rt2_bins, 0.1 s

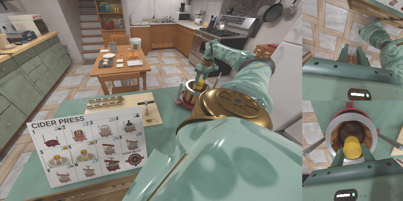R 151 -778 197, 2 1 -100, 59 81 2, 50. L 376 263 350, -1 0 -100, -66 -75 0, 26. Base. Head -58 42. Camera 91 -71 590, 40 -63 -67, -84 -54 0

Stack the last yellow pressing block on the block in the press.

0 128 128 125 126 129 128 162 128 128 128 128 128 128 194 128 128 128 128 128
